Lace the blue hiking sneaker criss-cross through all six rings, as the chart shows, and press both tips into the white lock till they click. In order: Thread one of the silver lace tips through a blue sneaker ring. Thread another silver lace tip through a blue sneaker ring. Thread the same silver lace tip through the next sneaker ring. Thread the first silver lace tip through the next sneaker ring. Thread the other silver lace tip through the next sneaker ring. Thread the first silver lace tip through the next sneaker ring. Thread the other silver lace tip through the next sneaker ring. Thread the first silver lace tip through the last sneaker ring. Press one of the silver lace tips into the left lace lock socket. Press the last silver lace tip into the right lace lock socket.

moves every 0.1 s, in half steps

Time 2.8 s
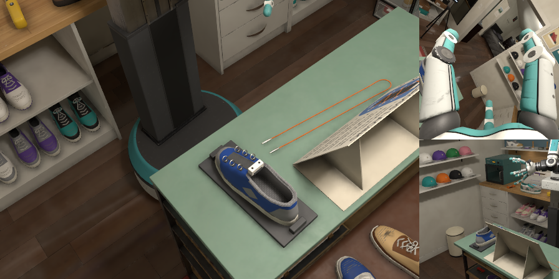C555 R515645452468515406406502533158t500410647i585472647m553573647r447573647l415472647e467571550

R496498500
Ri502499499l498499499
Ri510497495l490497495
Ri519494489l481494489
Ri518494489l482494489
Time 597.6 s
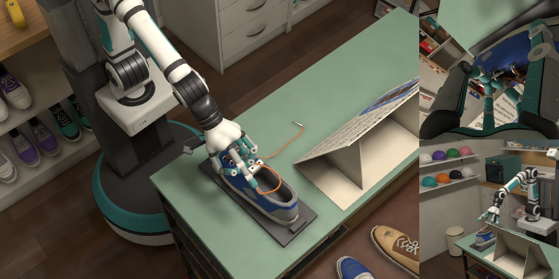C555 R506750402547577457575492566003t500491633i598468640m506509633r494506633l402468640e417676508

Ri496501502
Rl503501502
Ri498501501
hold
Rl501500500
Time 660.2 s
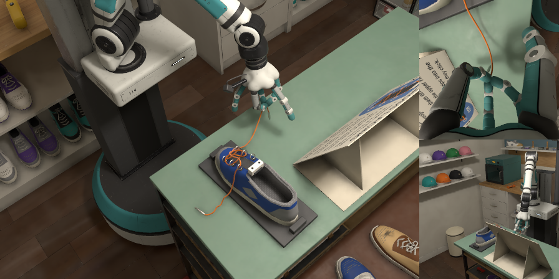C555 R524758461517597480545510589000t500493635i589471645m507506633r495504635l410471645e436639503

R475544477514532507500
R495542476513528511500
R513538475511522513500
R521536473509520514500
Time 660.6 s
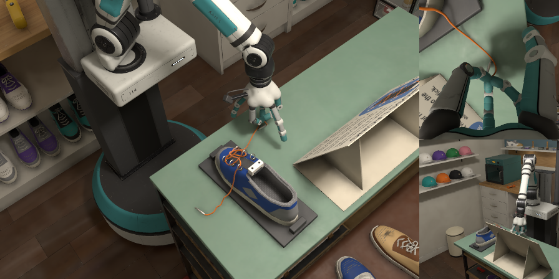C555 R523769455504599489564506577000t500493635i589471645m507506633r495504635l410471645e446643497

R525534473509518514500m494496495
R523530477507516514500
R517522481505514510500
R509512487502510506500
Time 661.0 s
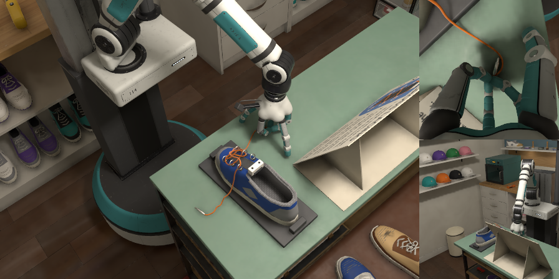C555 R527776450494600494572509569000t500493635i589471645m507506633r496504635l410471645e458650490

R504504494t500504494i506498497m496499496r503498496l495498497
Rt500496497i516495491m500504498r498505498l487496492
Rt500491498i515495491m502507499r494510501l482495489
Rt500490499i515495490m503507500r494510500l487496491
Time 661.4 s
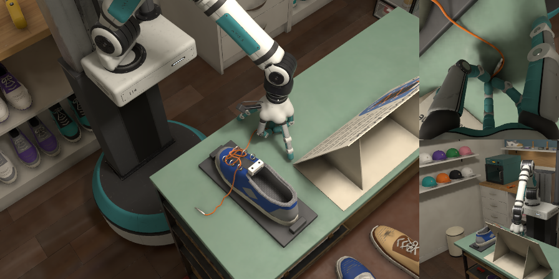C555 R528776450493600494572509568006t500490632i601467639m508509632r493508633l399467638e459651489

Rt500493501i511496491r497506499l489496491
Ri508497493l493498494
hold
hold
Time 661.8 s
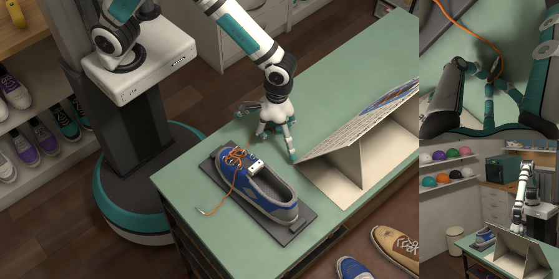C555 R528776450493600494572509568018t500483633i612464630m510514632r490514632l387464629e459651489

hold
hold
hold
R496498502
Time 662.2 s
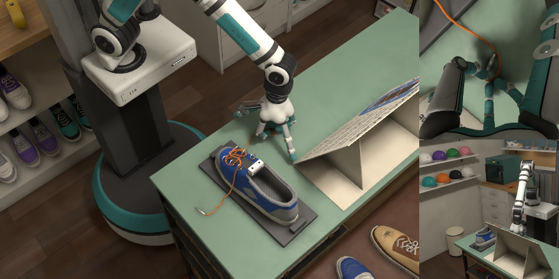C555 R528776450493600494572509568018t500483633i612463629m510514632r490514632l387464629e459651489

hold
hold
hold
hold
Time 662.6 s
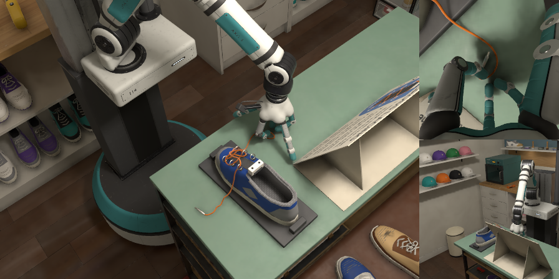C555 R528776450493600494572509568018t500483633i612463629m510514632r490514632l387464629e459651490

hold
R498494500
R498484502
R498472506500506498500
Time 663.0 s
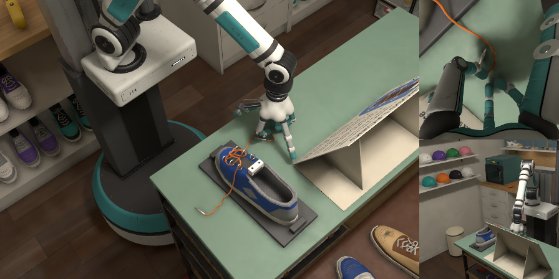C555 R528774450493600494573509568018t500483633i612463629m510514632r490514632l387464629e459651490

R499462510500526496500
R497456512498546492500
R497466514495570488500
R497478514495588484500
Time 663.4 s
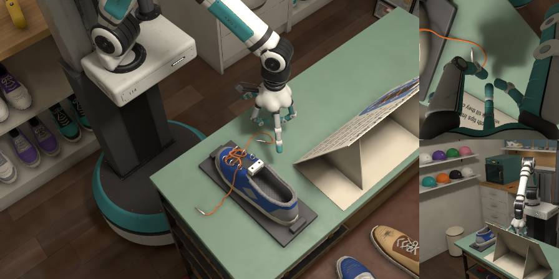C555 R528767453497600493592505539018t500483633i612463629m510514632r490514632l387464629e453647493

R497486512497594484500
R497486512499594482500
R495486512501594482500
R495486510503594482500
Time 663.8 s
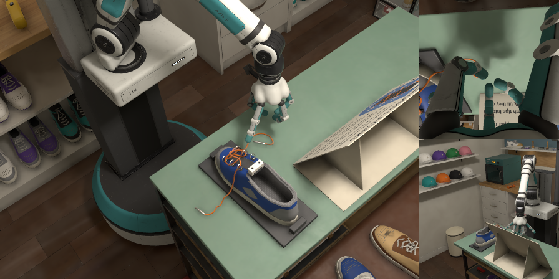C555 R528764456506599491591491460018t500483633i612463629m510514632r490514632l387464629e448644496

R490492507503594484500
R482496505505596486500
R474502501507600486500
R468508496509604487500
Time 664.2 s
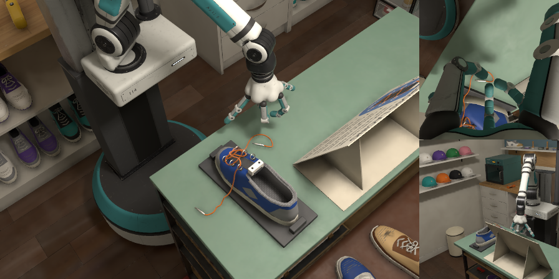C555 R524764456509599490537487408018t500483633i612463629m510514632r490514632l387464629e444642498

R466510494509602489500
R468510496509598489500
R468510496509594489500
R468510496507590490500
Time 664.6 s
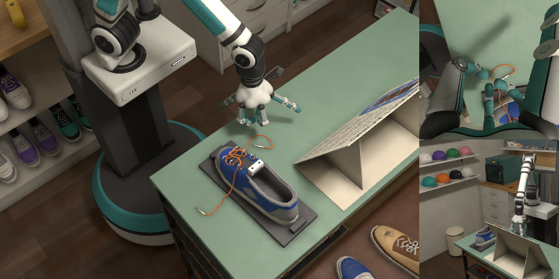C555 R517767455510599490464494407018t500483633i612463629m510514632r490514632l387464629e441641498

R474506495506574492500
R480504497506552496500
R488502499504528498500
R494500500500510498500
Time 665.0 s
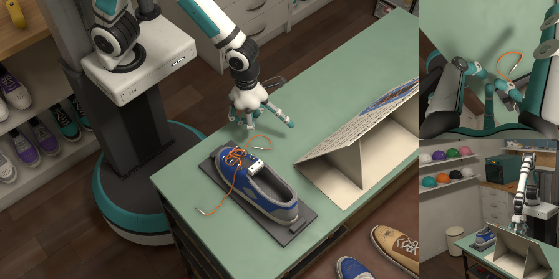C555 R514768455509599490435498424018t500483633i612463629m510514632r490514632l387464629e439640498

hold
hold
hold
hold
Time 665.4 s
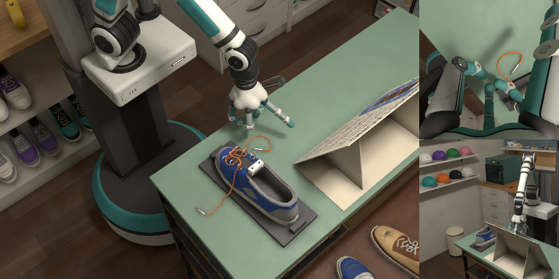C555 R514768455510599489435498424018t500483633i612463629m510514632r490514632l387464629e439640498

hold
hold
hold
hold
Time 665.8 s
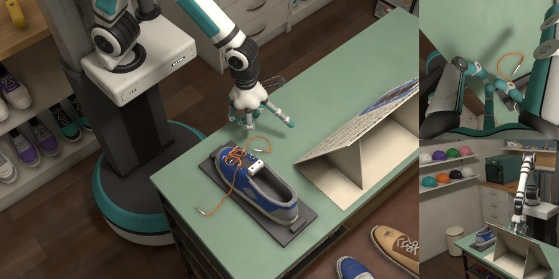C555 R514768455510599489435498424018t500483633i612463629m510514632r490514632l387464629e439640498

hold
hold
hold
hold
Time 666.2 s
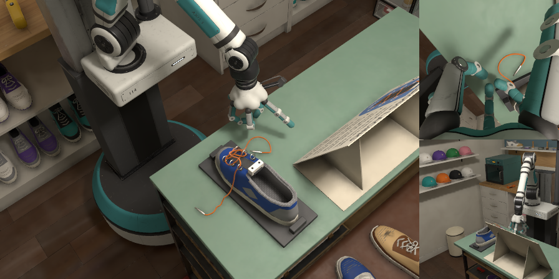C555 R514768455510599489435498424018t500483633i612463629m510514632r490514632l387464629e439640498

hold
hold
hold
hold
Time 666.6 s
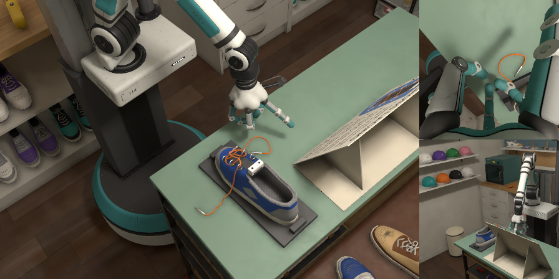C555 R514768455510599489435498424018t500483633i612463629m510514632r490514632l387464629e439640498

hold
hold
hold
hold
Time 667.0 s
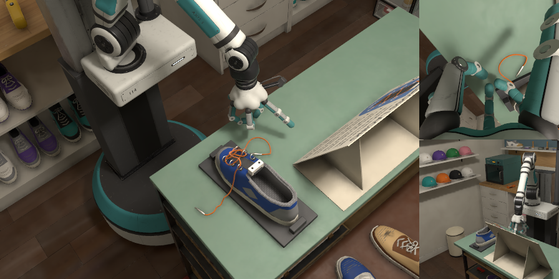C555 R514768455510599489435498424018t500483633i612463629m510514632r490514632l387464629e439640498

hold
hold
hold
hold
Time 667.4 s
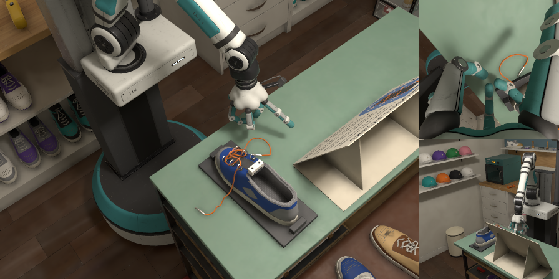C555 R514768455510599489435498424018t500483633i612463629m510514632r490514632l387464629e439640498

hold
hold
hold
hold
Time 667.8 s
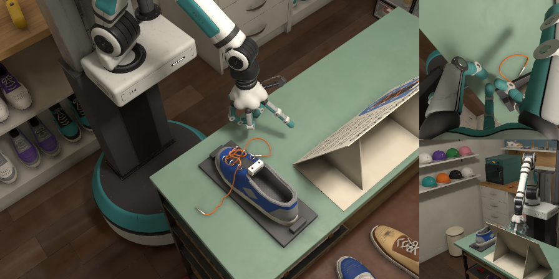C555 R514768455510599489435498424018t500483633i612463629m510514632r490514632l387464629e439640498

hold
hold
hold
hold
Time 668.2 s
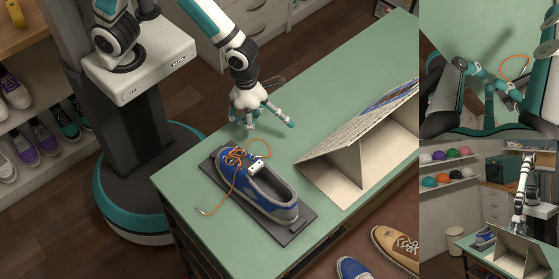C555 R514768455510599489435498424018t500483633i612463629m510514632r490514632l387464629e439640498

hold
hold
hold
hold
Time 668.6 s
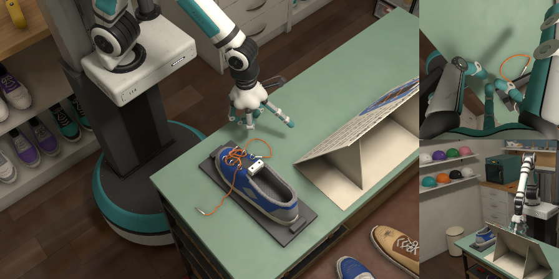C555 R514768455510599489435498424018t500483633i612463629m510514632r490514632l387464629e439640498

hold
hold
hold
hold
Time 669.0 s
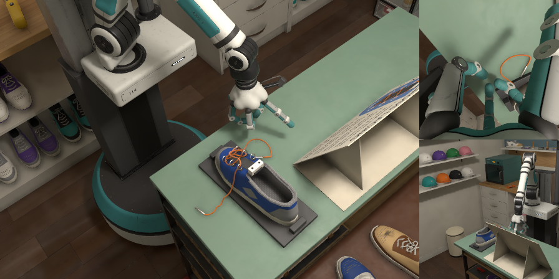C555 R514768455510599489435498424018t500483633i612463629m510514632r490514632l387464629e439640498

hold
hold
hold
hold
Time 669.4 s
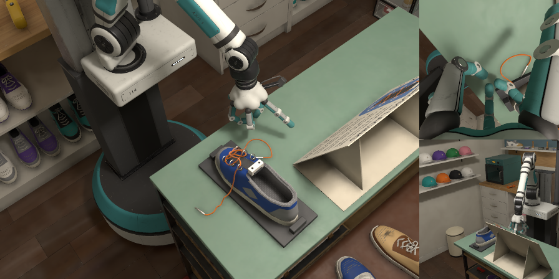C555 R514768455510599489435498424018t500483633i612463629m510514632r490514632l387464629e439640498

hold
hold
hold
hold
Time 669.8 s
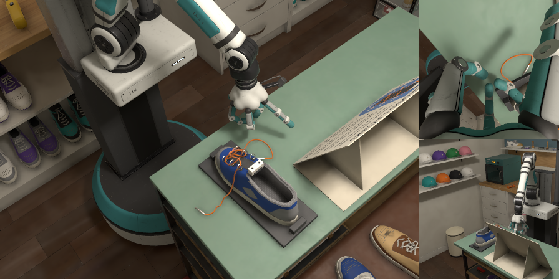C555 R514768455510599489435498424018t500483633i612463629m510514632r490514632l387464629e439640498

hold
hold
hold
hold
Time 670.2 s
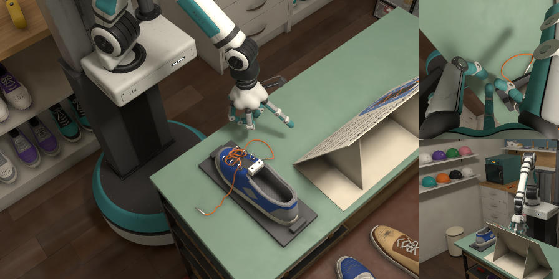C555 R514768455510599489435498424018t500483633i612463629m510514632r490514632l387464629e439640498

hold
hold
hold
hold
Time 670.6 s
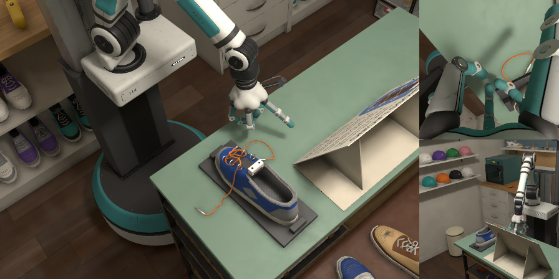C555 R514768455510599489435498424018t500483633i612463629m510514632r490514632l387464629e439640498

hold
hold
hold
hold
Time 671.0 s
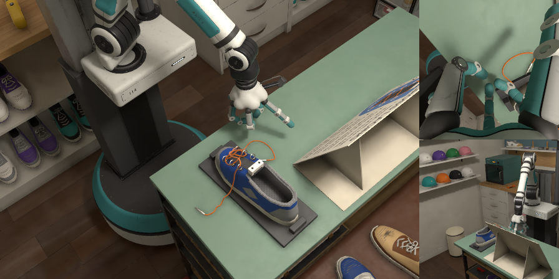C555 R514768455510599489435498424018t500483633i612463629m510514632r490514632l387464629e439640498

hold
hold
hold
hold
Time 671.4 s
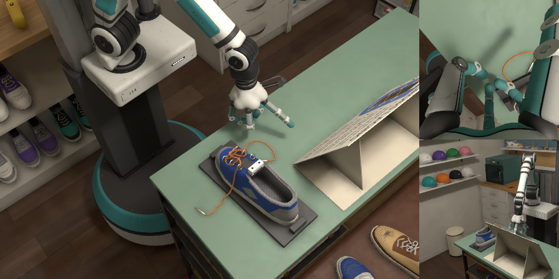C555 R514768455510599489435498424018t500483633i612463629m510514632r490514632l387464629e439640498

hold
hold
hold
hold
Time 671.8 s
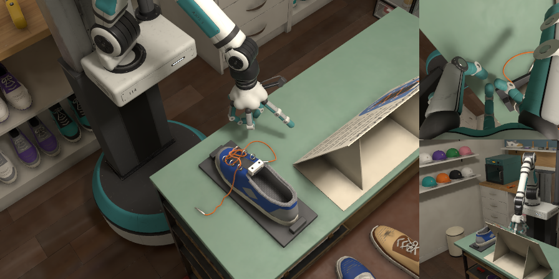C555 R514768455510599489435498424018t500483633i612463629m510514632r490514632l387464629e439640498

hold
hold
hold
hold
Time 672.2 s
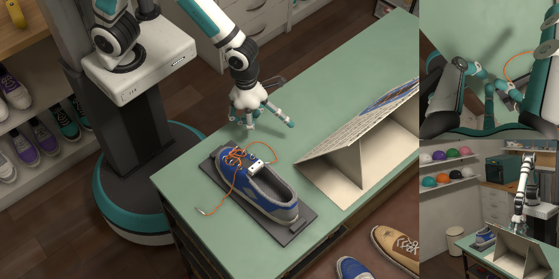C555 R514768455510599489435498424018t500483633i612463629m510514632r490514632l387464629e439640498

hold
hold
hold
hold
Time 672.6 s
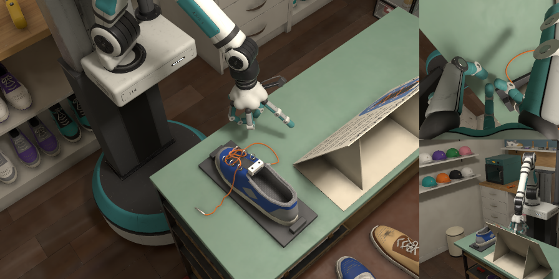C555 R514768455510599489435498424018t500483633i612463629m510514632r490514632l387464629e439640498

hold
hold
hold
hold
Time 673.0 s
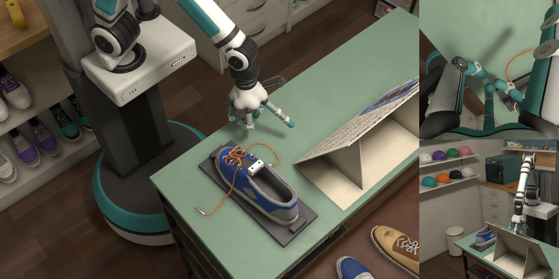C555 R514768455510599489435498424018t500483633i612463629m510514632r490514632l387464629e439640498

hold
hold
hold
hold
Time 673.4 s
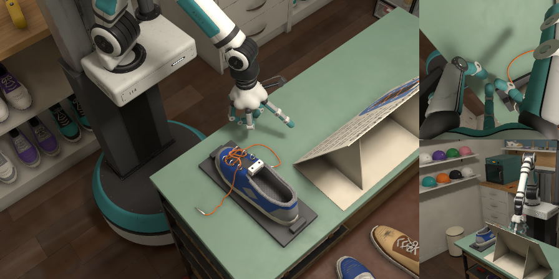C555 R514768455510599489435498424018t500483633i612463629m510514632r490514632l387464629e439640498

hold
hold
hold
hold
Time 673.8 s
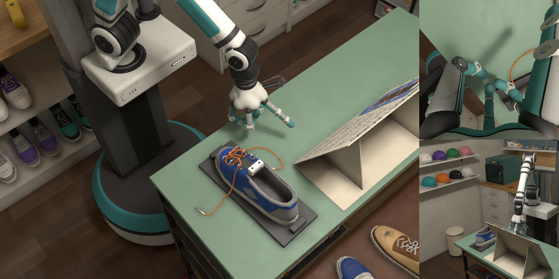C555 R514768455510599489435498424018t500483633i612463629m510514632r490514632l387464629e439640498

hold
hold
hold
hold
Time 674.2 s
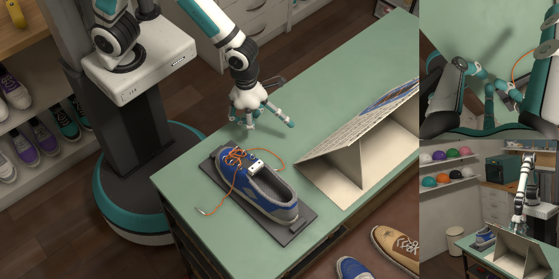C555 R514768455510599489435498424018t500483633i612463629m510514632r490514632l387464629e439640498

hold
hold
hold
hold
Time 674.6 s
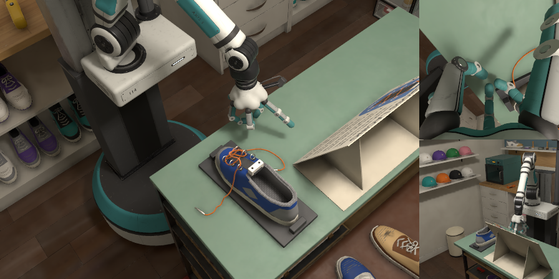C555 R514768455510599489435498424018t500483633i612463629m510514632r490514632l387464629e439640498

hold
hold
hold
hold
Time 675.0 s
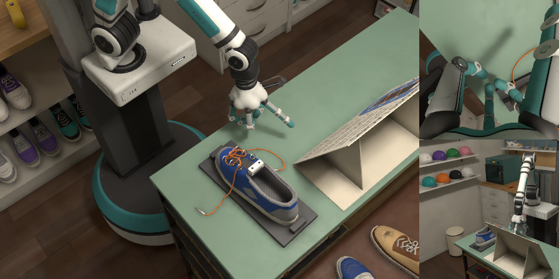C555 R514768455510599489435498424018t500483633i612463629m510514632r490514632l387464629e439640498

hold
hold
hold
hold
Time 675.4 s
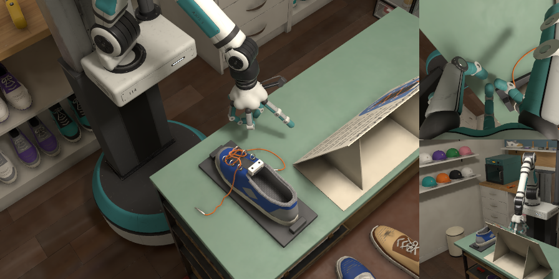C555 R514768455510599489435498424018t500483633i612463629m510514632r490514632l387464629e439640498

hold
hold
hold
hold
hold
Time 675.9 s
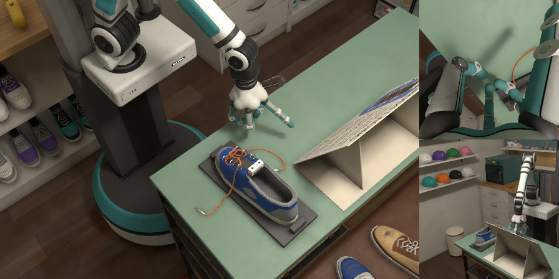C555 R514768455510599489435498424018t500483633i612463629m510514632r490514632l387464629e439640498

hold
hold
hold
hold
